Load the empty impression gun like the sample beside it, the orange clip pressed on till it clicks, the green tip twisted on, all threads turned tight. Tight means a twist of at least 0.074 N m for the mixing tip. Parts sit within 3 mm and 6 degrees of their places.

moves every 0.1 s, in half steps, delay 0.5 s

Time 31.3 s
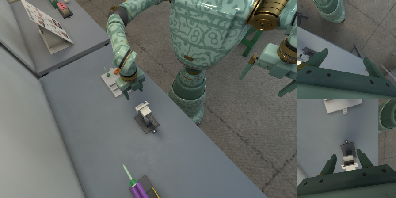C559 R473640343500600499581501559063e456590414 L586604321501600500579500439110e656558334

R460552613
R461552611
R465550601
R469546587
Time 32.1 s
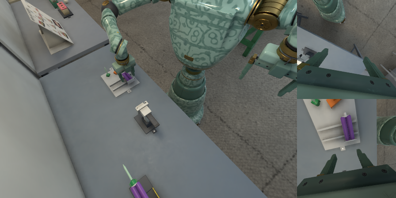C559 R457660386499600499581501559063e439601456 L585603321501600500579500439110e656558334

R498504511
R498502506
hold
R500500500
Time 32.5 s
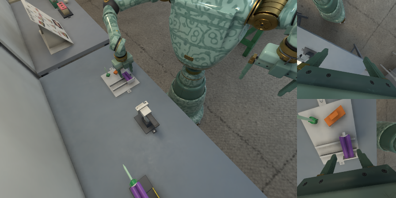C559 R453667396500600500581500559063e439603467 L585603321501600500579500439110e656558334

hold
hold
R500512500
R500524500
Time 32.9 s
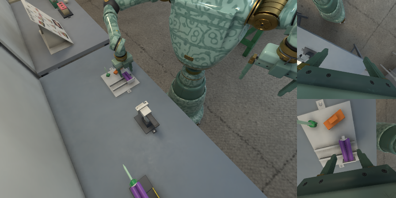C559 R452668398500600500581500559063e439603468 L585603321501600500579500439110e656558334

R502536501
R502540501
R500534500497500501500
R499524502
R499512502
R502504501
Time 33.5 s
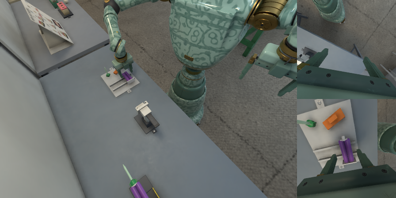C559 R452671397500600500581500559063e439605467 L585603321501600500579500439110e656558334

hold
R502498501500500500470
hold
R500500500
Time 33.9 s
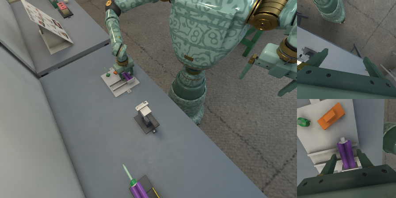C559 R452678397500600499581501559063e440607468 L585603321501600500579500439110e656558334

hold
hold
R500500500500500500493
R500500500500500500504
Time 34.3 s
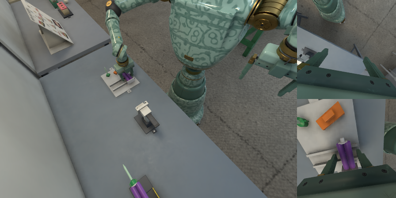C559 R453678397500600499581501559038e440608468 L585603321501600500579500439110e656558334

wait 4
R500482500
R500460500
R501434496
R502416489
R508410469
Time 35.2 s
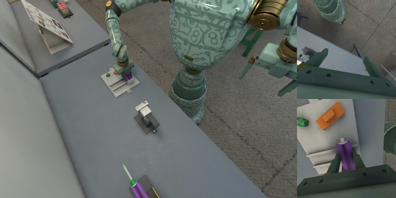C559 R453678397500600499581501559038e440608468 L585603321501600500579500439110e656558334

R516418446
R524432420
R529442400
R533448388
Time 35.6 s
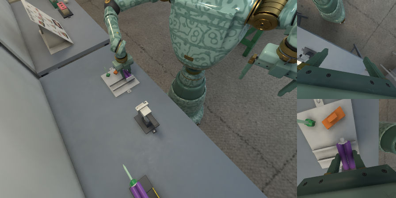C559 R453666396499600499581501559038e438603468 L585603321501600500579500439110e656558334

R534450386
R534452386
R535454387499500502500
R540466390
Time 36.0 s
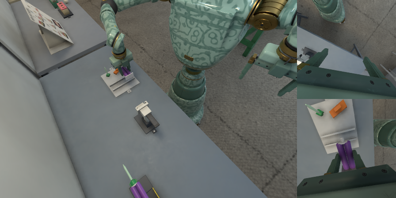C559 R457651381500600500581500559038e439598452 L585603321501600500579499439110e656558334

R545478398
R542492417
R533500438
R522504462
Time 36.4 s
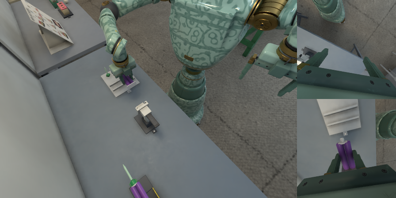C559 R464641358500600500581500559038e446592428 L585603321501600500579499439110e656558334

R514506478
R508504488
R504502493
hold
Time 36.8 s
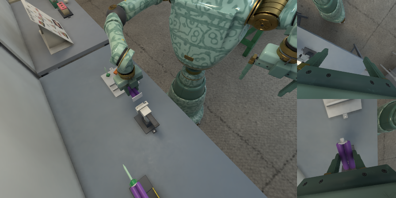C559 R473638340500600501581500559038e458589411 L586604321501600500579500439110e656558334

R503500499
hold
hold
hold
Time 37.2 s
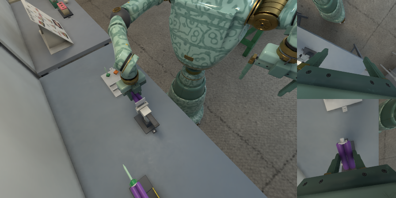C559 R475639337500600500581500559038e462589408 L585603321501600500579500439110e656558334

R500502500
R500504500
R500506500
R500508500
R502508501
R502508501
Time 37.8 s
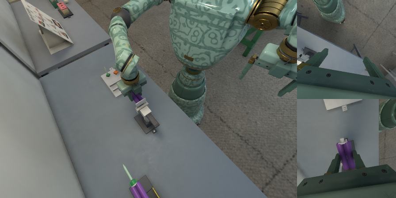C559 R475639336499600500581500559038e462590408 L585603321501600500579500439110e656558334

R501508503
R499508502
hold
R500502500
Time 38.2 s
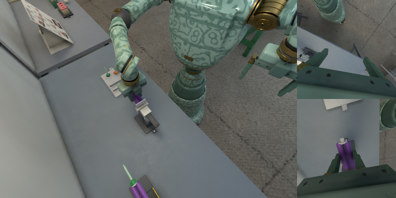C559 R475641336499600500581500559038e462591407 L585603321501600500579500439110e656558334

R502500501
hold
hold
R500508500
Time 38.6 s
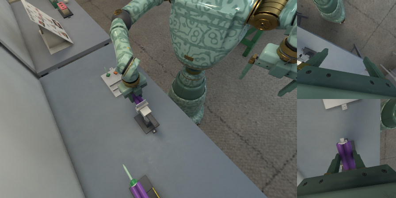C559 R475643336500600500581500559038e462592408 L585603321501600500579500439110e656558334

R500518500
R502522501
R502520501
R501516503
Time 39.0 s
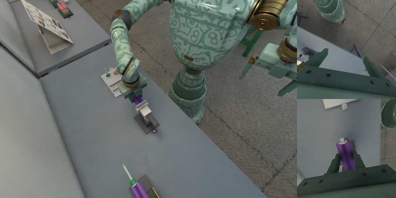C559 R475643336499600500581500559038e462592408 L585603321501600500579500439110e656558334

R499510502
R500504500
R500502500
hold
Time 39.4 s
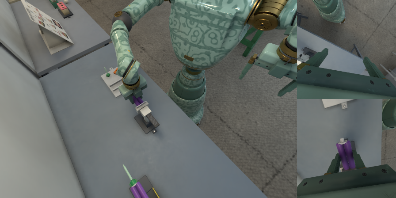C559 R476648336500600500581500559038e463594408 L585603321501600500579500439110e656558334

hold
hold
R502500501500500500518
hold
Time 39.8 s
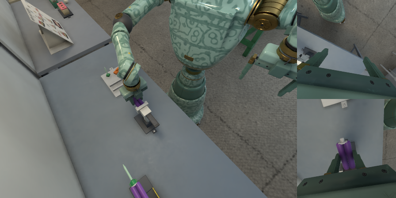C559 R475649336500600500581500559038e463595408 L585603321501600500579500439110e656558334

hold
R499500502
R499496502
R499482502
R498466503500500500496
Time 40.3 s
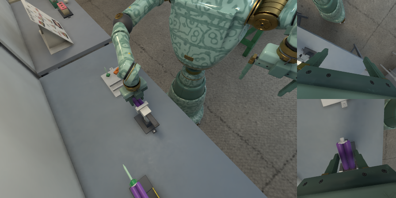C559 R476649336500600500581500559056e463595408 L585603321501600500579500439110e656558334

R493462515500498500500
R485470531500496500500
R474484555500492500500
R462494573500490500500
R452502595501488498500
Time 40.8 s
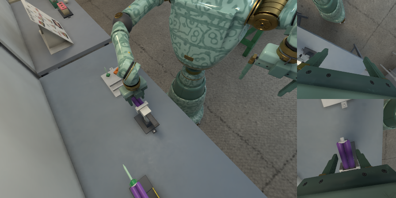C559 R475646336500600500581501559052e462593408 L585604321501600500579500439110e656558334

R446506608501488498500
R442512615501486498500
R442518615501484498500
R443528613501484498500
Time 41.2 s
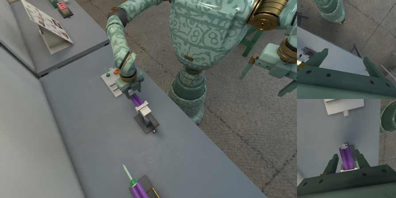C559 R470642346499600499578501563052e453592417 L585604321501600500579500439110e656558334

R444538612503486499500
R446548608503486499500
R447552607503484499500
R448556605501484498500
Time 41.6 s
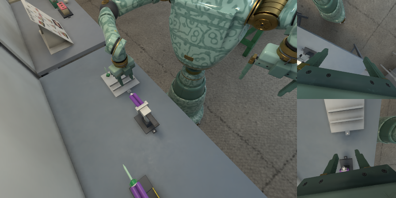C559 R458644369500600499571501570052e441593440 L585603321501600500579500439110e656558334

R449558600500486500500
R454554592500490500500
R460548579502492501500
R471538560
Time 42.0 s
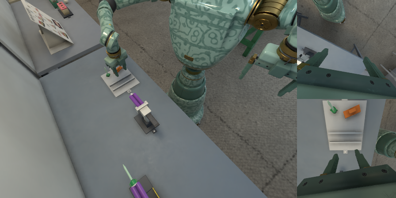C559 R447654391500600500563500578052e437595463 L585603321501600500579500439110e656558334

R478528541500498500500
R486516525500498500500
R492510516
R496504509
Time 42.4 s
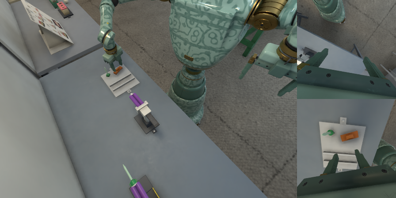C559 R437665410500600500556500583052e439596481 L585603321501600500579500439110e656558334

R499502504
hold
R500500500
hold
